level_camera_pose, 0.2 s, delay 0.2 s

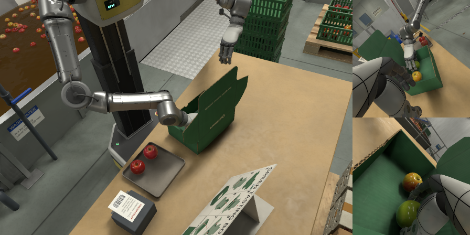R 9 975 752, 18 97 -14, 83 -7 55, 55, tips 13 14 134, 25 83 135, 7 86 136, -11 79 132. L 155 785 1038, -3 100 -6, 44 7 89, 43, tips 14 -21 134, 25 -81 136, 6 -80 135, -12 -81 131. Base. Camera 1812, -7 75 66, 100 10 0
R502744438518597486583493555055t500500500i500500500m500500500r500500500 L539696509497600494544507589043t500500500i500500500m500500500r500500500 B500500500

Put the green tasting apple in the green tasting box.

R502740438518597486583493555057t500498500i500501500m500501500r500502500 L539696509497600494544507589044
